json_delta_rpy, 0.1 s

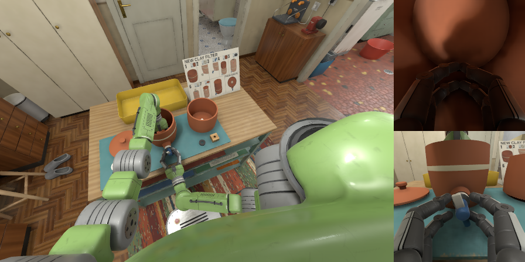R 441 2 56, 100 1 -1, 1 -100 0, 28, tips 18 -20 147, 18 24 148, -18 20 147, -18 -20 147. L 537 4 52, -28 0 -96, 1 -100 0, 0, tips 18 6 146, 18 -7 146, -18 -6 144, -18 7 145. Base. Camera 99 -27 760, 50 -20 -84, -38 -93 0

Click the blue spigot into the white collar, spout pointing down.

{"right": {"position": {"x": -8.2, "y": 0.0, "z": -0.1}, "rotation": {"roll": -0.1, "pitch": -0.2, "yaw": 0.2}, "grip": 0.18, "index": {"index_x": 0.0, "index_y": -1.0, "index_z": -0.2}}}
